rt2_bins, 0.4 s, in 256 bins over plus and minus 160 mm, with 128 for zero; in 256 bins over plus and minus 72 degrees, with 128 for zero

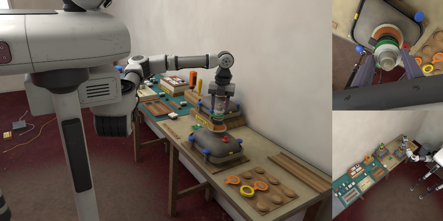R 754 132 1022, -1 -2 -100, 70 -72 1, 49. Base. Camera 92 -627 1470, 41 80 -43, 89 -45 2

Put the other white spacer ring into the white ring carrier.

0 128 128 116 128 128 129 108 128 128 128
